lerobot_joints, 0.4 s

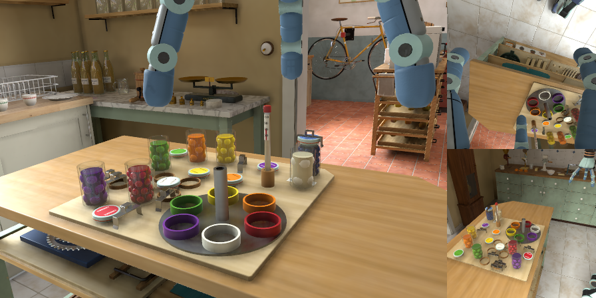R joints 18 2 101 1 73 -108, 392 -121 338, 0 0 -100, 0 100 0, 142, tips 0 -82 147, 71 41 147, -71 41 147. Torso joints 318. Base. Camera 186 -268 366, 68 67 -30, 69 -72 -4
{"j1.pos": 17.9, "j2.pos": 1.7, "j3.pos": 101.3, "j4.pos": 1.4, "j5.pos": 72.8, "j6.pos": -108.2, "grip.pos": 100, "thumb_x.pos": 0.0, "thumb_y.pos": -81.8, "thumb_z.pos": 146.7, "index_x.pos": 70.7, "index_y.pos": 40.8, "index_z.pos": 146.7, "middle_x.pos": -70.7, "middle_y.pos": 40.8, "middle_z.pos": 146.7, "t1.pos": 318.2, "forward.pos": 0.0, "left.pos": 0.0, "turn_left.pos": 0.0}

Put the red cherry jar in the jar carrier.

{"j1.pos": 17.4, "j2.pos": 2.0, "j3.pos": 101.1, "j4.pos": 1.2, "j5.pos": 72.8, "j6.pos": -107.7, "grip.pos": 100, "thumb_x.pos": 0.0, "thumb_y.pos": -81.8, "thumb_z.pos": 146.7, "index_x.pos": 70.7, "index_y.pos": 40.7, "index_z.pos": 146.7, "middle_x.pos": -70.7, "middle_y.pos": 40.8, "middle_z.pos": 146.8, "t1.pos": 318.3, "forward.pos": 10.9, "left.pos": 10.4, "turn_left.pos": 0.5}
